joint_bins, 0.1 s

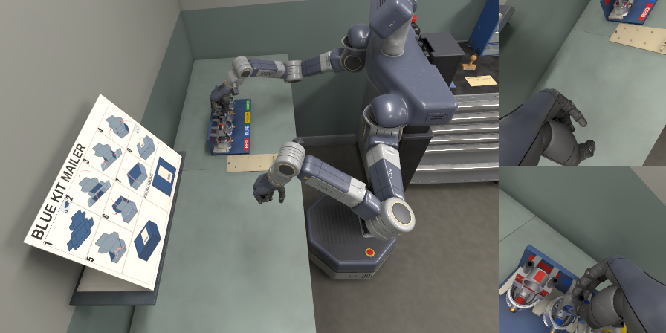R joints 24 65 -52 75 32 -84 30, 645 -160 156, 0 0 -100, 100 -1 0, 3, tips 12 38 123, 24 55 125, 7 57 126, -9 40 59, -21 40 53. L joints 78 87 -63 96 92 -96 -7, 419 373 241, -24 11 -96, -88 40 26, 12, tips 15 -27 124, 15 -65 125, 7 -43 74, -10 -40 66, -22 -39 60. Torso joints 590. Base. Camera 408 928 1074, 9 -64 -77, -100 -3 -9

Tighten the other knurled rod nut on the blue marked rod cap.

116 131 129 120 111 111 163 0 128 128 128 128 128 128 128 128 128 128 128 128 128 128 128 128 128 128 128 128 128 128 31 128 128 128 128 128 128 128 128 128 128 128 128 128 128 128 128 128 128 128
